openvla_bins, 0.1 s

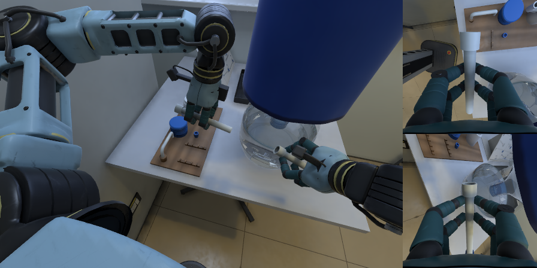R 220 59 442, -14 -9 99, 49 -87 -1, 8, tips 19 -12 130, 19 12 130, -19 11 130, -19 -13 130. L -3 -32 475, -11 65 75, 40 -67 63, 0, tips 19 4 129, 19 -4 130, -19 -4 130, -19 4 130. Base. Head 35 48. Camera 1312, 0 -67 -74

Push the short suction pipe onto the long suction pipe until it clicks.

119 123 129 131 141 122 0 128 128 128 128 128 128 128 128 128 128 128 128 132 129 128 128 128 126 0 128 128 128 128 128 128 128 128 128 128 128 128 128 128 128 128 128
